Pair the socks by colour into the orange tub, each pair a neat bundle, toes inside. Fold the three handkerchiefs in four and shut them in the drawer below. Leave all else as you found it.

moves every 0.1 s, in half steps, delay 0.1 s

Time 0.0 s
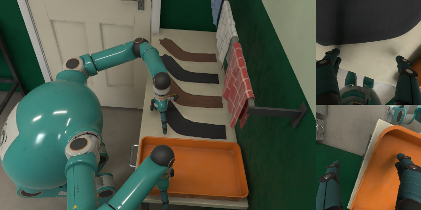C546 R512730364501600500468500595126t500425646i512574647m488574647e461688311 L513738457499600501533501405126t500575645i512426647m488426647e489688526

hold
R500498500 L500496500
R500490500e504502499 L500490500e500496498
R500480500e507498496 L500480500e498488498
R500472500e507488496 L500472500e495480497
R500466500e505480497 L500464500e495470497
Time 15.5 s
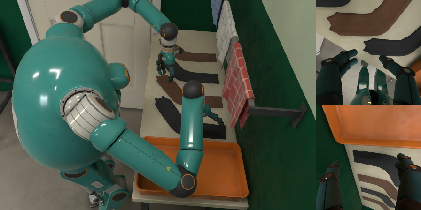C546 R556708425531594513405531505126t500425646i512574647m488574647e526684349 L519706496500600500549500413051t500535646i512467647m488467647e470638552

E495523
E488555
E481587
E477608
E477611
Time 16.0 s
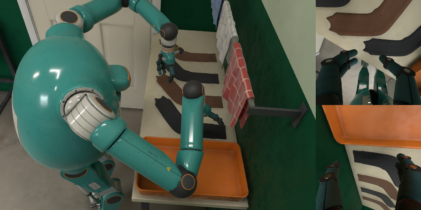C546 R556708425531594513405531505126t500425646i512574647m488574647e526684349 L519706496500600500549500413051t500535646i512467647m488467647e470638552

E480595
E487563
hold
hold
hold
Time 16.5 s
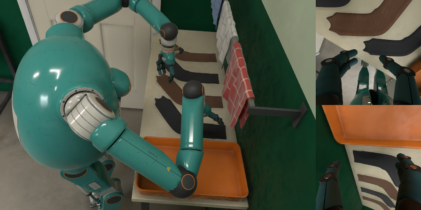C546 R556708425531594513405531505126t500425646i512574647m488574647e526684349 L519706496500600500549500413051t500535646i512467647m488467647e470638552

hold
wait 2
R507506508t500502500i500498500m500498500e506488499 L500506498t500497500i500502500m500502500
R517514516t500511500i500489500m500489500e514480503 L501512496t500496499i500503500m500503500
R526522522t500512500i500488500m500488500e513488515 L501520494t500498500
R531528527498502502500t500510499i500489499m500489499 L501526494t500495499i500504499m500504499
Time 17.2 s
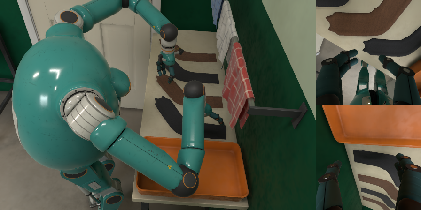C546 R560711428531594513405531505112t500435646i512564647m488564647e528681350 L519708495500600500549500413046t500532645i512469647m488469647e471639551

R532528530t500507499i500490499m500490499 L502526492500502500500t500499500i500501500m500501500
R533528528t500506500i500489500m500489500 L500528492t500501500
R531526527500500500500t500506500i500488500m500488500 L500528492
R529526525500502500500t500506500i500488500m500488500 L500526492i500499500m500499500
R525526524498502500500t500508500i500488500m500488500 L502526492
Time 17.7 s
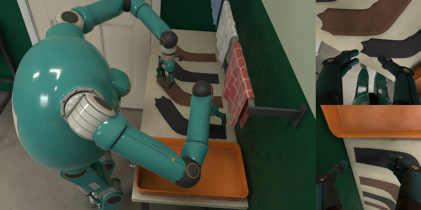C546 R568718435530595511405530506088t500444646i512549647m488549647e530683359 L519715493500600500548500412044t500531645i512470647m488470647e473643550

R524526522t500508500i500488500m500488500 L502526492500502500500
R524524520500500500500t500509500i500488500m500488500 L499526494
R523524517500502502500t500509500i500495500m500495500 L499524494
R519522515t500509500i500495500m500495500 L502524492
R517522514t500510500 L502524492500502500500
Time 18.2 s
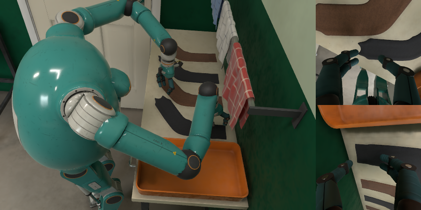C546 R575726440529595510404529507058t500458646i512534647m488534647e531684366 L519723491500600500547500412045t500532645i512469646m488469646e474648548

R518522512497500503500t500501500i500498500m500498500 L501524494
R516520510496502507500t500508499i500491499m500491499 L499524494
R514520509495500511500t500505500i500499500m500499500 L499524494
R515520507495500515500t500505500 L501524494
R515518507496500518500t500502500 L501522494
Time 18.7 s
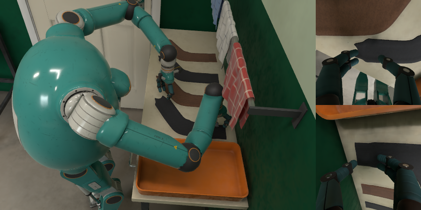C546 R579732443521598506402520507045t500467645i512529646m488529646e532683374 L520730489500600500546501411045t500532645i512469646m488469646e475652546

R515518505497500516500 L501522494
R513518505495500515500 L501522494
R511516505495500515500 L499522494
R507514504495500515500 L499520496
R505512503495500513500 L501518496
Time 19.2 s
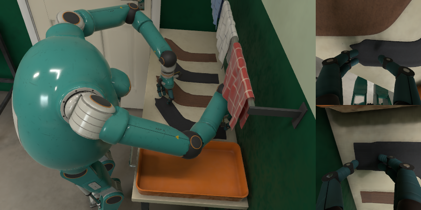C546 R582736444505600501400505506046t500468645i512530647m488530647e533679384 L520736488500600500546501411045t500532645i512469646m488469646e476656545

R503508503498500510500 L501512496
R502504500499500506500 L500508498
hold
R500500500
hold
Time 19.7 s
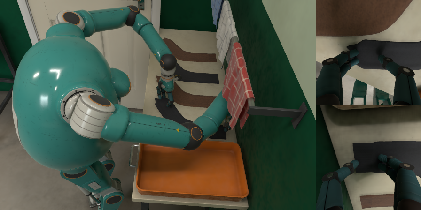C546 R582738444500600500400500506046t500468645i512531647m488530647e534678387 L520738487500600500546500411045t500532645i512469646m488469646e477657544

hold
R498504500 L500504498
R494506499 L502510498
R492508500 L502512498
R494508499 L500510498
R496506499 L500508500
